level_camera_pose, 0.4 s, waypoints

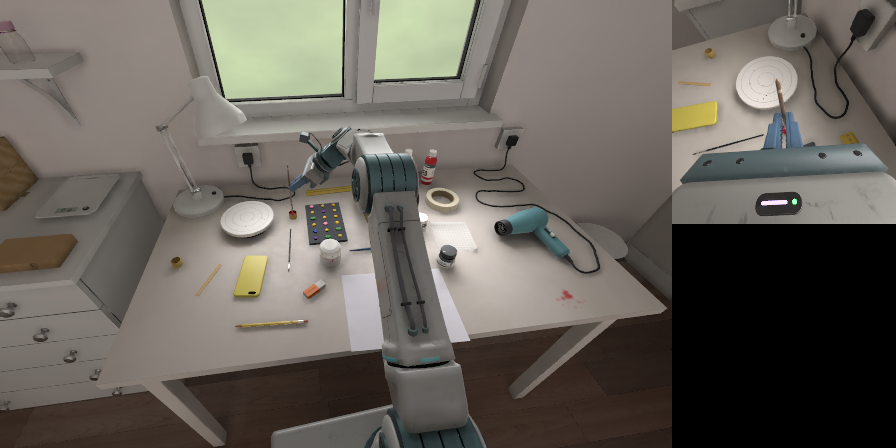R -131 540 766, -72 69 8, 12 0 99, 5. Base. Head -11 42. Camera 1421, 0 67 74, 100 0 0
R467635441428569508512500599005 B500500500 E500500

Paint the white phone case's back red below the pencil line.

R467636441428569508512500599000
